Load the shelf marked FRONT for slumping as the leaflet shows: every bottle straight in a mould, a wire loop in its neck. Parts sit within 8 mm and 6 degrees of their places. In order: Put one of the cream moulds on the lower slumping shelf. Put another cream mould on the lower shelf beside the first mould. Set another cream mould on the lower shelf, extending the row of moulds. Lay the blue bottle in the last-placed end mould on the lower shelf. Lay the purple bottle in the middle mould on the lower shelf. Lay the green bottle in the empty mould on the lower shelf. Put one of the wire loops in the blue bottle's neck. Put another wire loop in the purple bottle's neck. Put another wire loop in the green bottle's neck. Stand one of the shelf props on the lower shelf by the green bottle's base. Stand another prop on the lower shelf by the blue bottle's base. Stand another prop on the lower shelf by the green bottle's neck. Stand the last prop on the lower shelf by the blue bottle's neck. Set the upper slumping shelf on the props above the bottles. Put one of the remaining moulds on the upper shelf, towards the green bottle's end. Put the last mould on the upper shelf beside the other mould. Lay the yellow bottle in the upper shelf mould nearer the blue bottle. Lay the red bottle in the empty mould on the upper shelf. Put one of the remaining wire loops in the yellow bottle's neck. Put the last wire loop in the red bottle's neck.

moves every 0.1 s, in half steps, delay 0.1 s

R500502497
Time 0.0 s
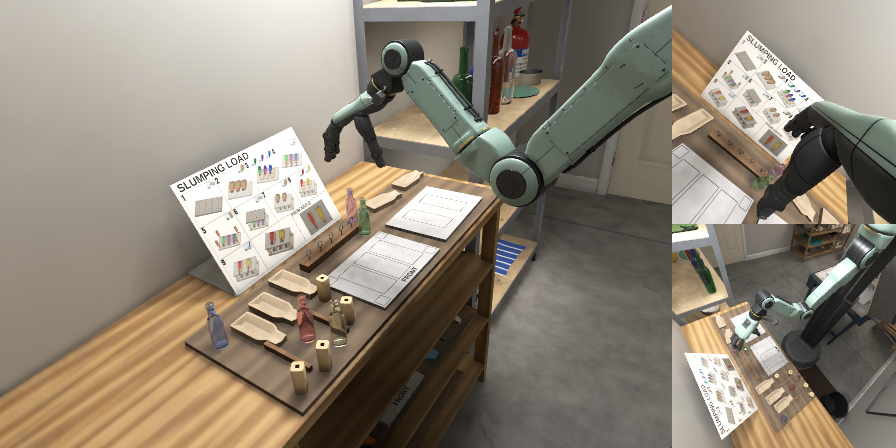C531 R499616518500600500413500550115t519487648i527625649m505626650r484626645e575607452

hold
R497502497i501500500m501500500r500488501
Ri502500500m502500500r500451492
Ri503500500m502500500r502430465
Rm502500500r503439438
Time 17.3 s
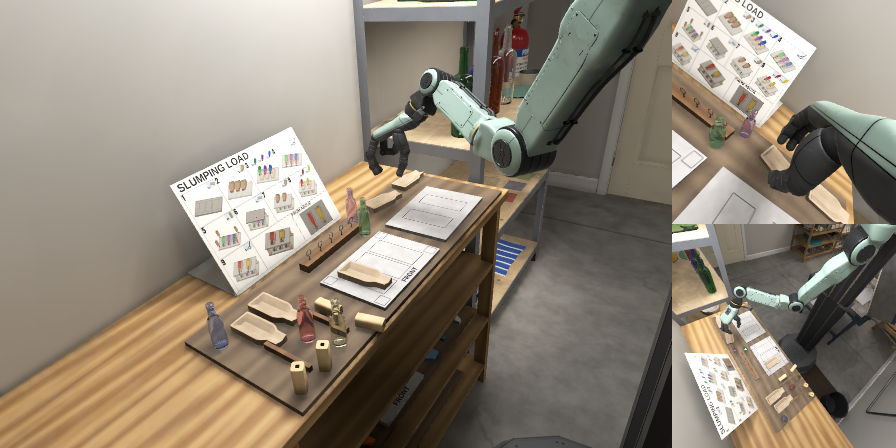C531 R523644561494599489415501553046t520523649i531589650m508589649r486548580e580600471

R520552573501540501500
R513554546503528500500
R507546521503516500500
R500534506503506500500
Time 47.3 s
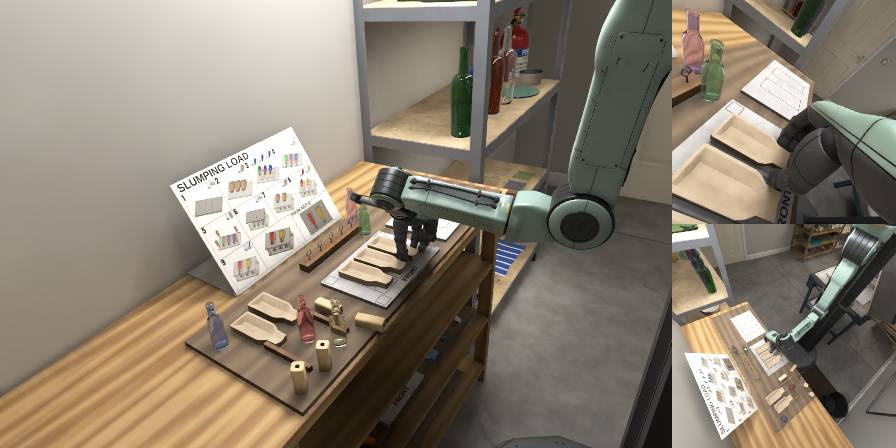C531 R529670495496600503563501578041t519526648i530586650m508587649r486549575e591614425

Rr500500503
Rm500500501
Rm500499501r500500501
R499502499
R499494499m500499500
R497484497m500499500
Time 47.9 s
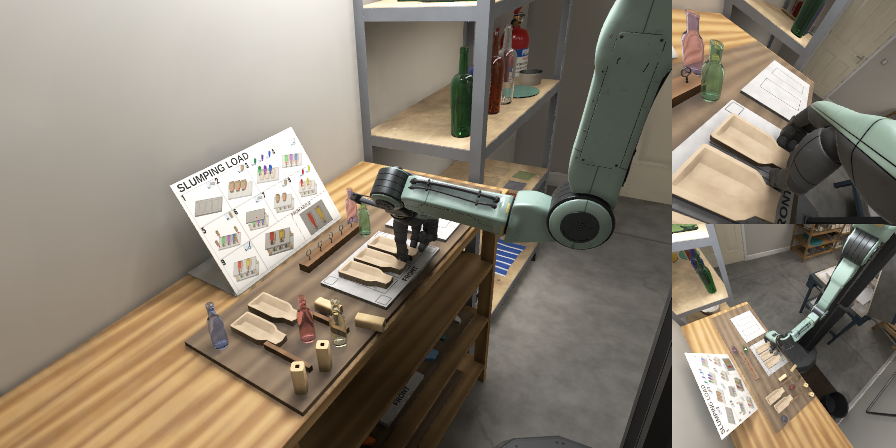C531 R529669495496600503563501578041t519527648i531586650m509588650r486548579e591614425

R497482497m500498500
R499486499
R499492499
R497496497
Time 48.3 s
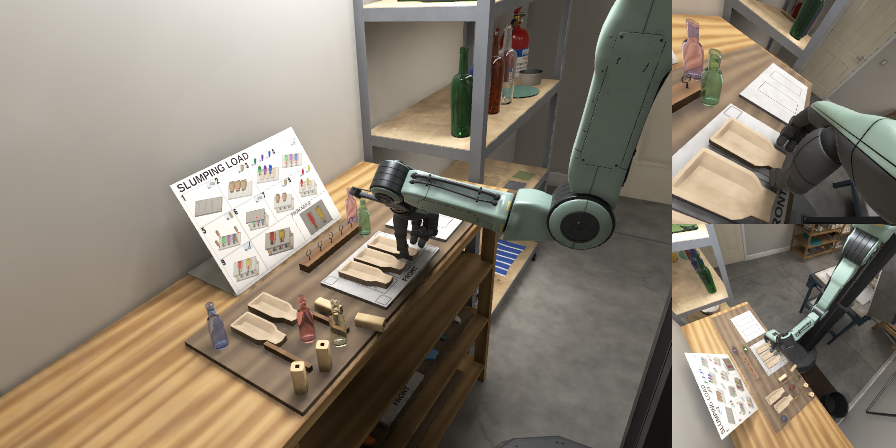C531 R529666495496600503563501578040t519527648i531586650m508586650r486548579e591614425

hold
hold
R497502500
hold
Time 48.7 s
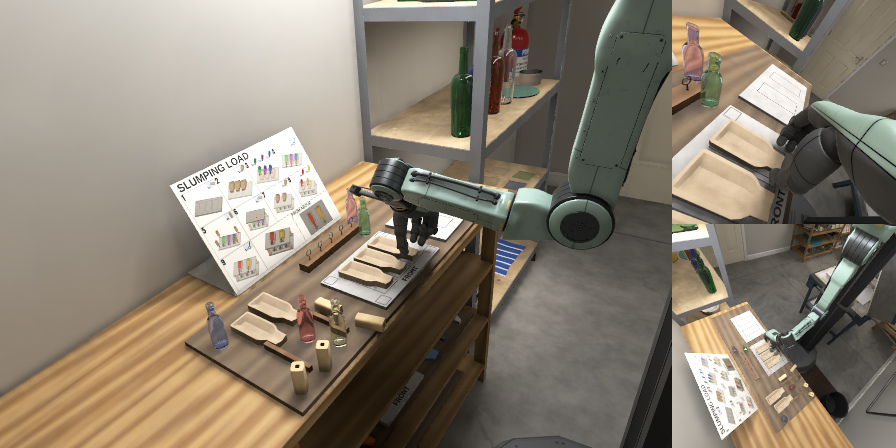C531 R529665495496600503563501578040t519527648i531586650m508586650r486548579e591614425

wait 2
Rt500499500i500502500m500499499
Rt500491502i498511502m499489493
Rt500477502i495523502m498477475
Rt501470500i492531499m499469454
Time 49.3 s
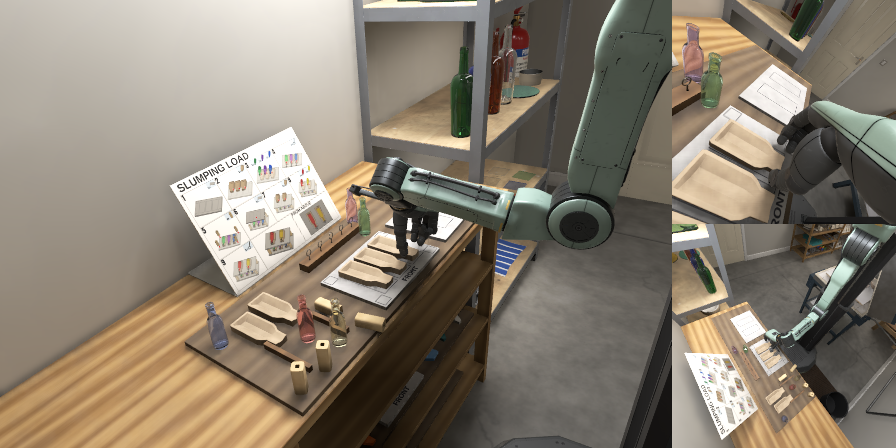C531 R529665495496600503563501578044t519522650i530592652m508579646r486548579e590614425

Rt501470498i493527497m500479454
Rt500480497i493517496
Rm501498488
Ri498502499m501500493
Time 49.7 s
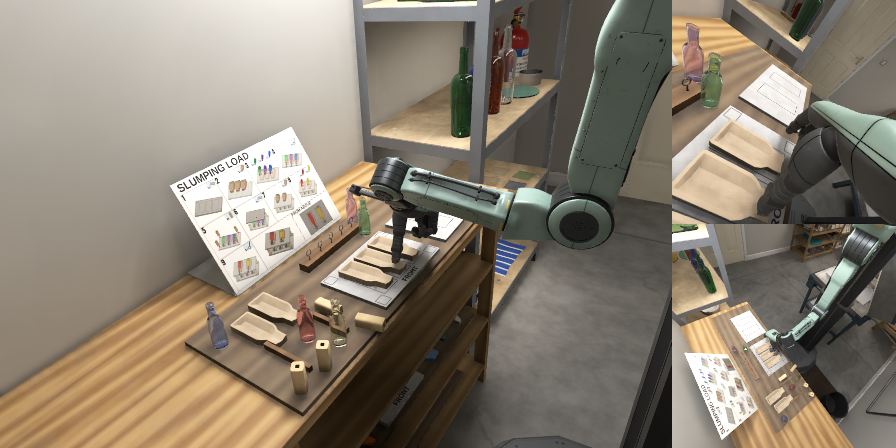C531 R529665495496600503563501578081t520488648i521624649m507552596r486548579e590614425

hold
hold
hold
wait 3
R497492497
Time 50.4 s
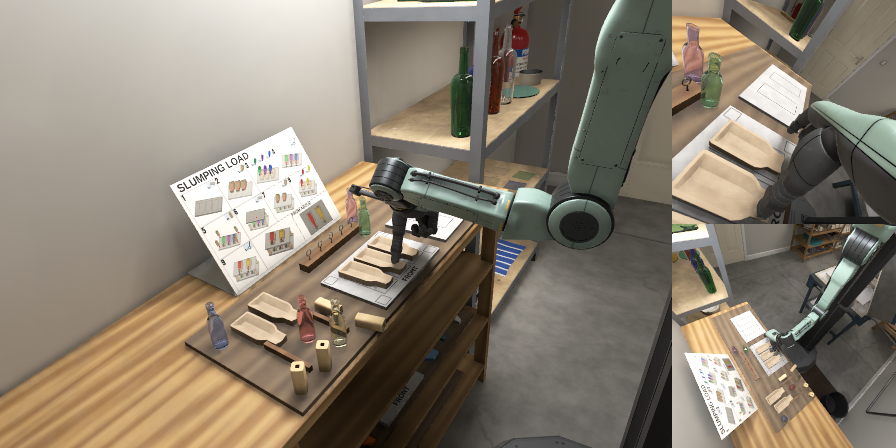C531 R529665495496600503563501578083t519487647i520625648m508552590r486548579e590614425

R497482497
R497482497
R499486499
R499492499
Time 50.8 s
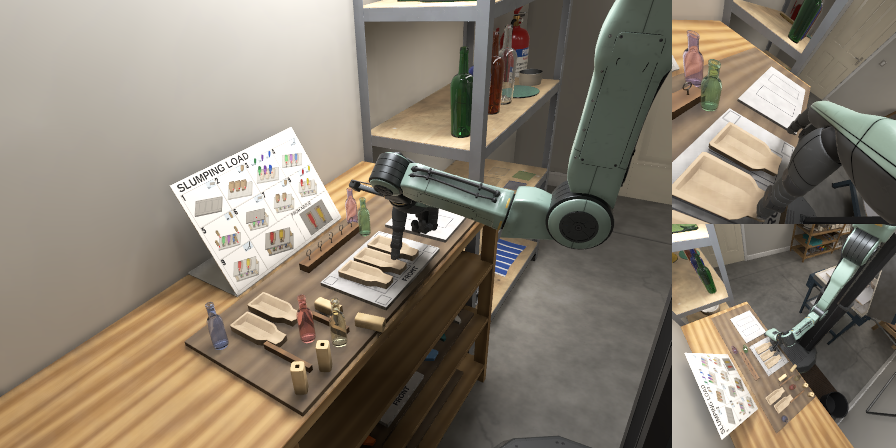C531 R529661495495600503563501578083t519487647i520625648m508552590r486548579e590614425

R499496499
hold
hold
R496502499
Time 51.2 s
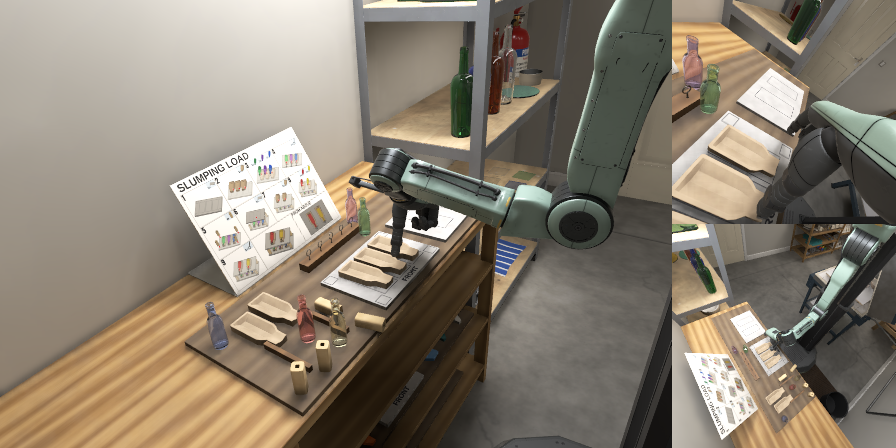C531 R529660495496600503563501578083t519487647i520625648m508552590r486548579e590614425

hold
R497502497
hold
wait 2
B498500500
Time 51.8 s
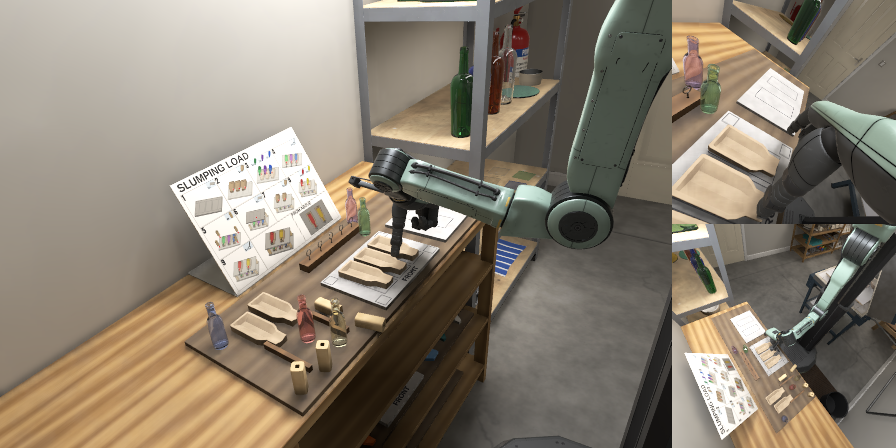C531 R529660495496600503563501578083t519487647i520625648m508552590r486548579e590614425

B490500500
B477500500
B464500500
B455500500
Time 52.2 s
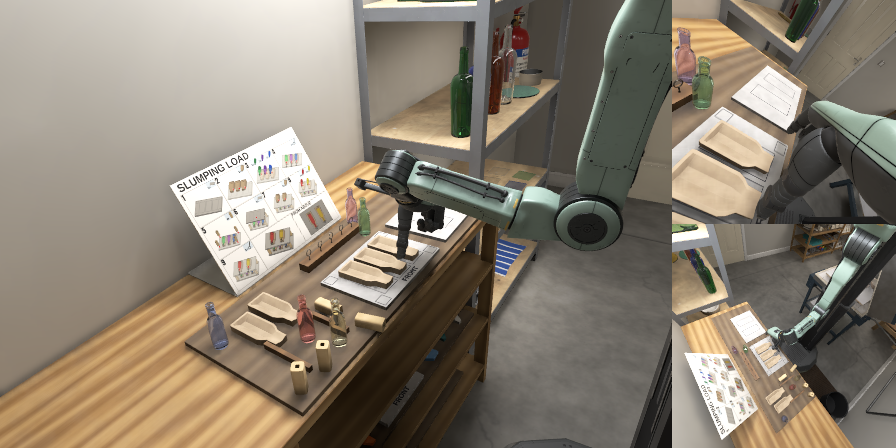C531 R534660492496600502563501578083t519487647i520625648m508552590r486548579e594614423

B451500500
B453500500
B459500500
B469500500
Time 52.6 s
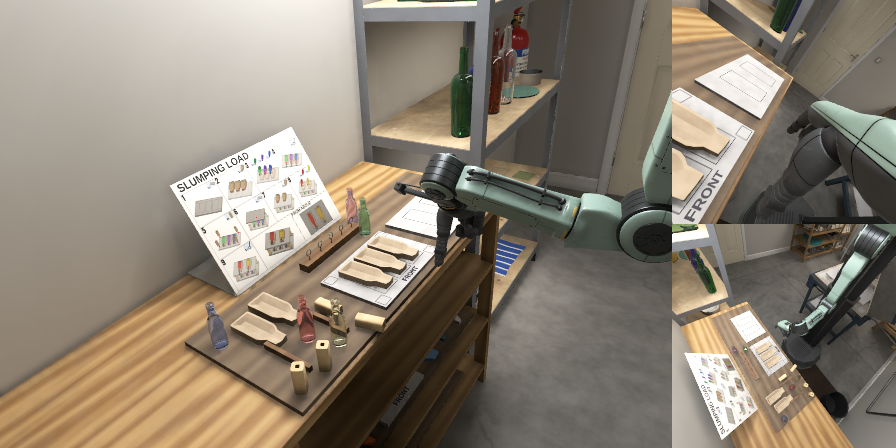C531 R554659480495600503563501578083t519487647i520625648m508552590r486548579e612614413

B482500500
hold
hold
hold
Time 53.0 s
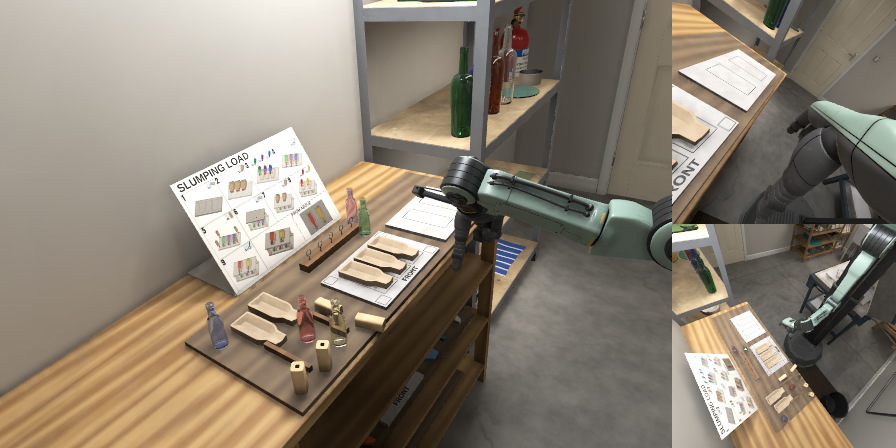C531 R560659475495600504563500578083t519487647i520625648m508552590r486548579e620614409

hold
hold
hold
hold
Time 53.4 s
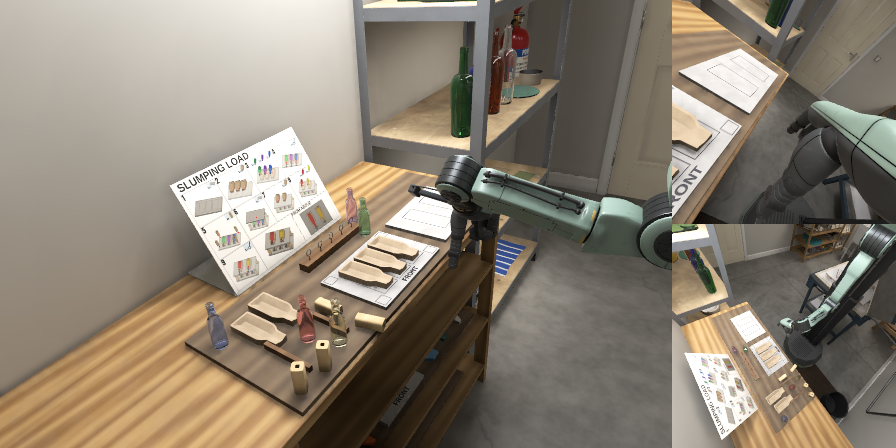C531 R559660479495600502563501578083t519487647i520625648m508552590r486548579e618614410

hold
hold
hold
R497498489
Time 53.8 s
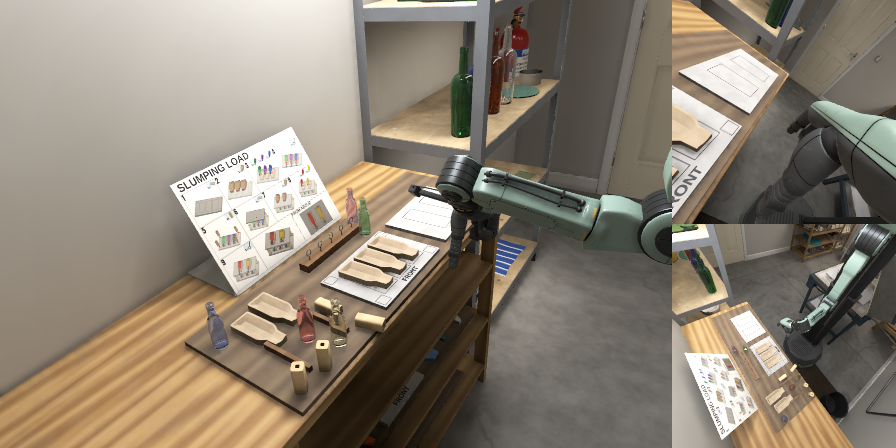C531 R559660478495600503563501578083t519487647i520625648m508552590r486548579e620614408

hold
hold
hold
hold
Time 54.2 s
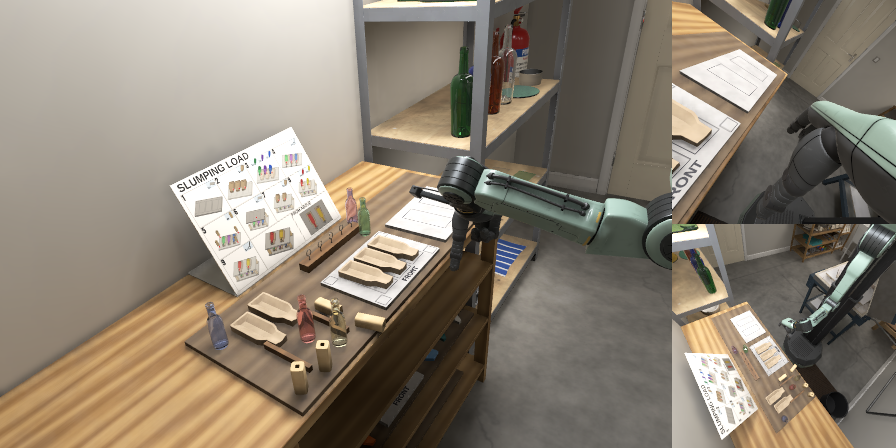C531 R559659476496600503563500578083t519487647i520625648m508552590r486548579e620614408

hold
hold
hold
hold
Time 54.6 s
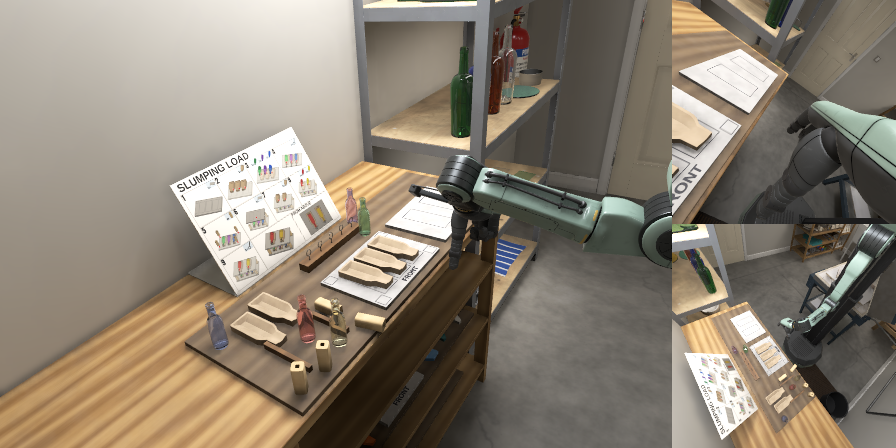C531 R559660478496600502563501578083t519487647i520625648m508552590r486548579e619614409

hold
hold
hold
R478496485503496503500t500507502i500492502
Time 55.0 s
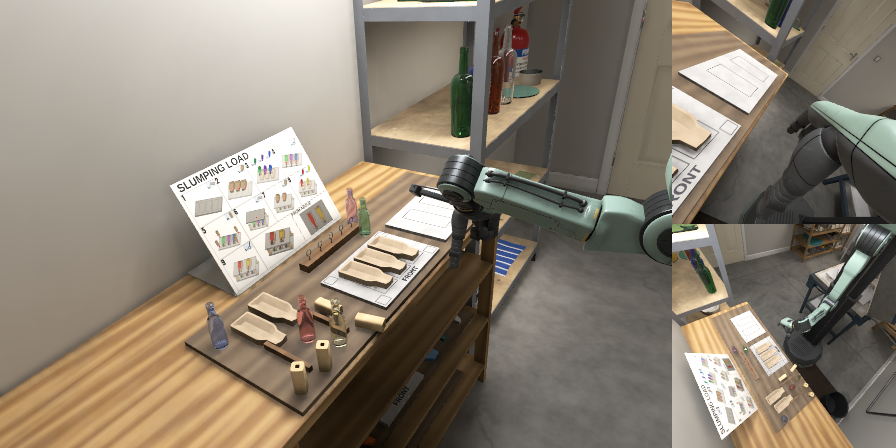C531 R559659478495600503563501578083t519487647i520625648m508552590r486548579e620614408

R458490485504492504500t500510501i500488502
R441482482507488507500t500513501i500486501
R425478477507486510500t500511500i500488500
R410472470508484511500t500510500i500490500
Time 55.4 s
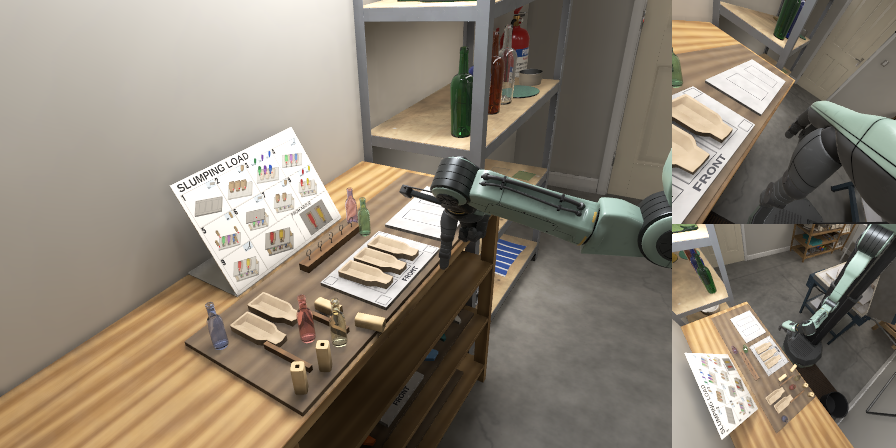C531 R549656473490599507557500582064t520499649i520611650m508552590r486548579e618614408

R399468461511480514500t500510500i500490500
R392464457510478516500t500511500i500489500
R392464454508480517500t500510500i500489500
R392464457508480517500t500510500i500489500
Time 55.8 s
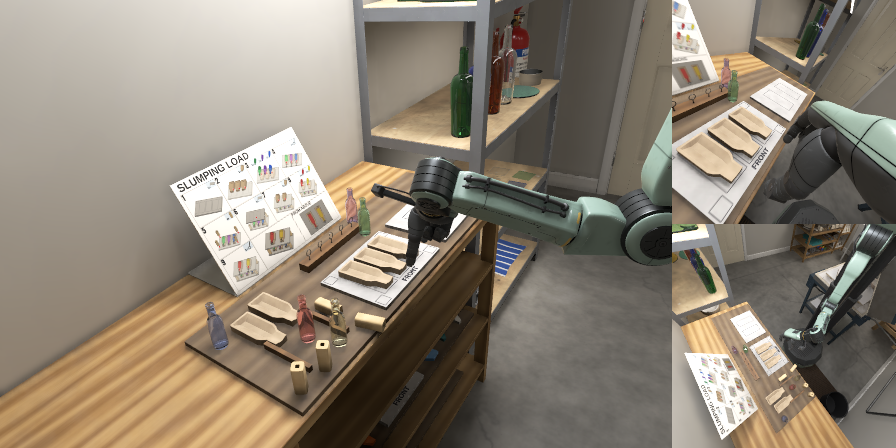C531 R527648465478597512544499590045t519511649i520598650m508552590r486548579e610613409

R393466461508478517500t500509500i500495500
R395466465507478519500t500498500i500499500
R395466465505478520500t501507499i501490499m500500498r500500499
R393466464505478520500t500500499i500498500m500500499r500500501
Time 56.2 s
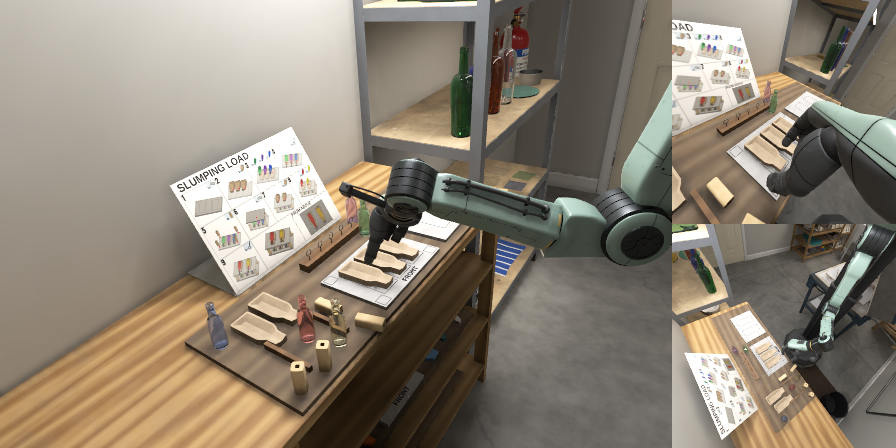C531 R503639456464592513529498596035t519518649i520591650m508552590r486548579e600611408

R393466464505478520500t500505500
R393466461504480518500t500506499i500496499r500501500
R392466460502480520500t500503500i500501500m500500501r500501500
R392466463502478520500r500500499
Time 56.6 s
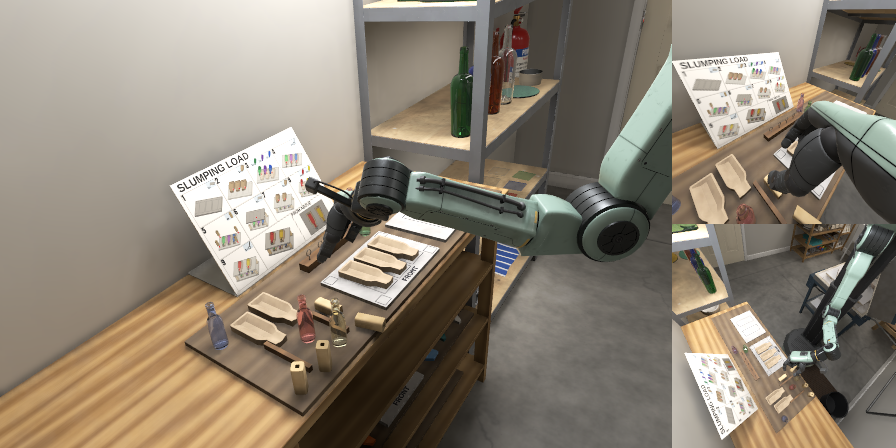C531 R479630447450586509514498599025t520524648i520585649m508552589r486549580e589607406

R393466467502478520500i499504501r500499500
R397466468501480521500
R402468470500480520500
R414474474500482517500
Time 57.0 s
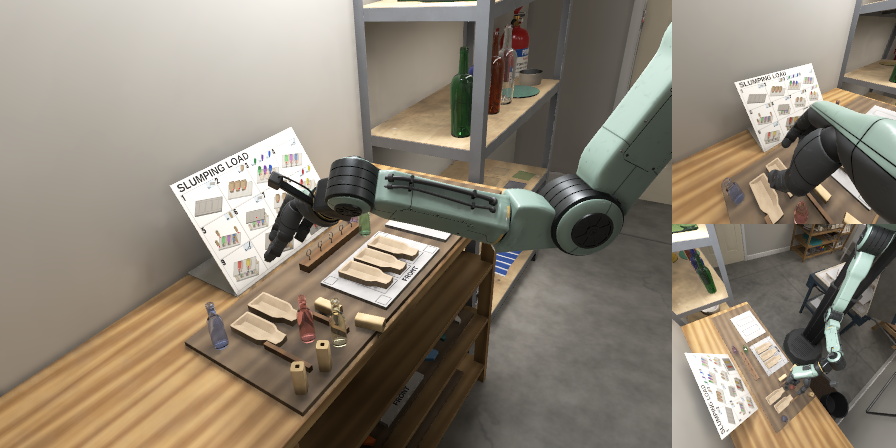C531 R455621438437577501498497600027t520524648i519589650m508552590r486548580e578602404

R428480477500486514500
R447488482498490510500
R463494488498494507500
R479498495500496506500
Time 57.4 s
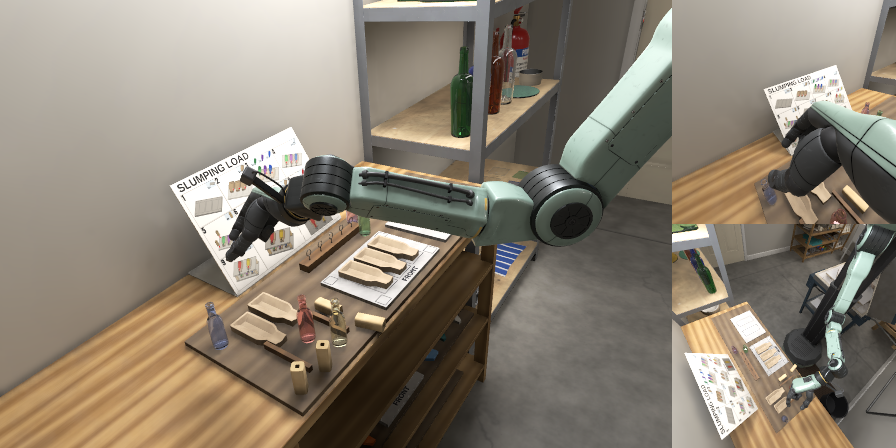C531 R441616433430572494489498599027t520524648i519589650m508552590r486548580e570597404

R487500498
hold
hold
hold
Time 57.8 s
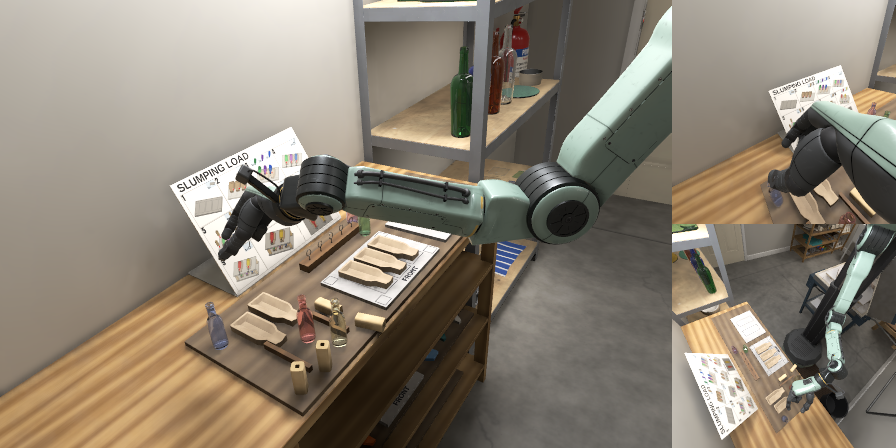C531 R439615432429570493488497599027t520524648i519589650m508552590r486548580e569596404

hold
hold
hold
R497506500
hold
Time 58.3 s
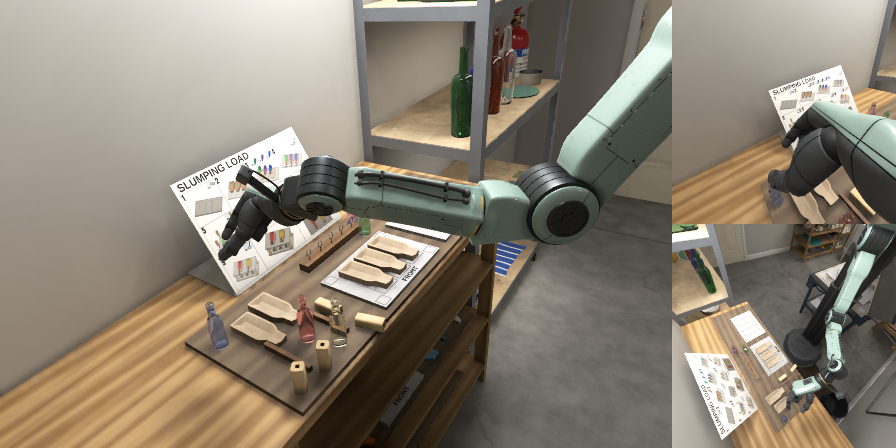C531 R439615432429570493488497599027t520524648i519589650m508552590r486548580e569596404

hold
R496504499
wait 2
R496512499e512516513
R496524499e512528513
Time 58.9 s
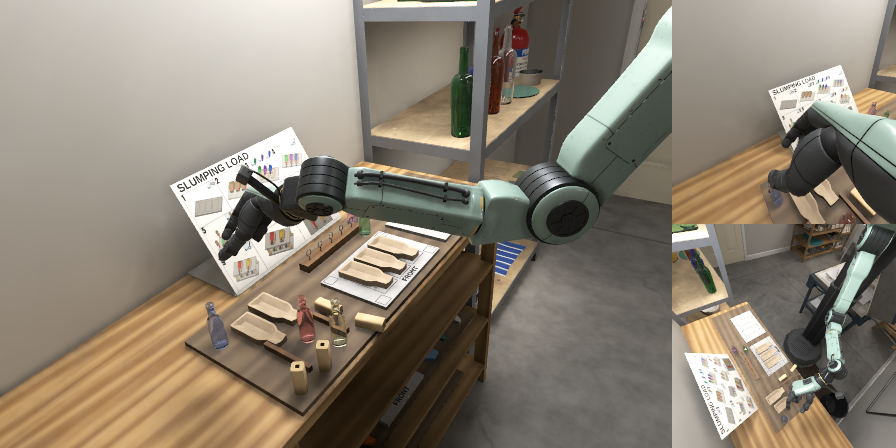C531 R439616432429570493488497599027t520524648i519589650m508552590r486548580e569596404

R496536499e512542513
R496548499e514550512
R497558497e515552513
R499554499e515550513
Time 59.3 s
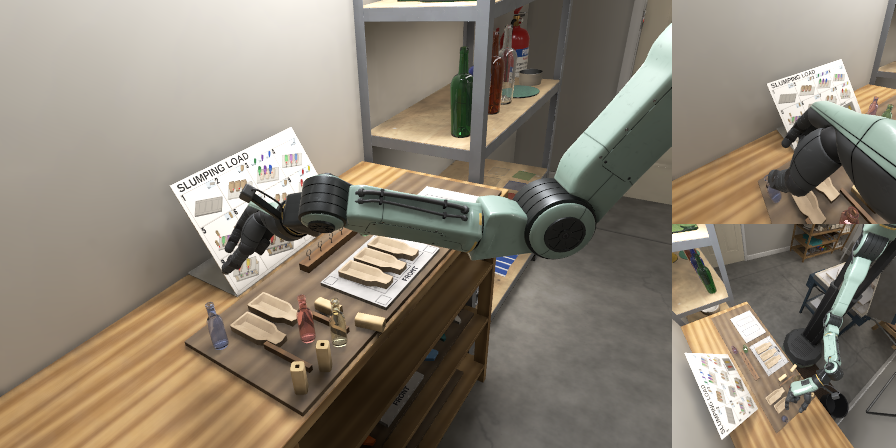C531 R439624432429570493488497599027t520524648i519589650m508552590r486548580e569603404

R499546499e514548512
R497542500e512548513
R496542499e511548512
R496542499e511548512
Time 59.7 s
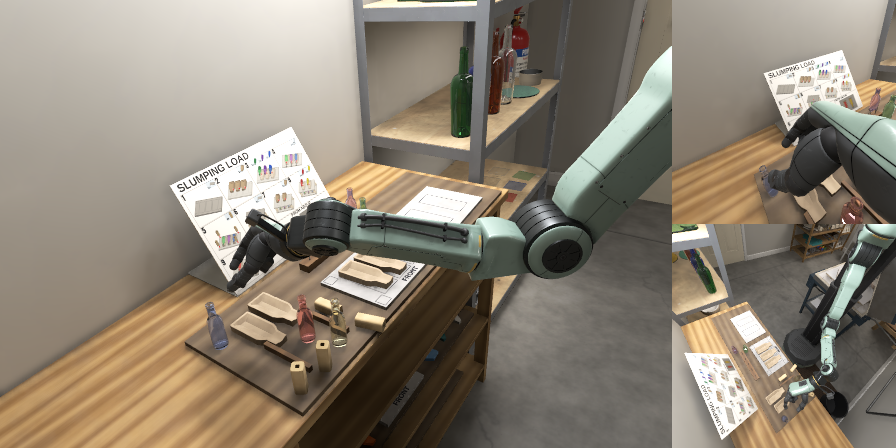C531 R439634433429570493488497599027t520524648i519589650m508552590r486548580e569612404

R497544497e514548512
R497544497e514548512
R499544499e511548512
R497542500e511548512
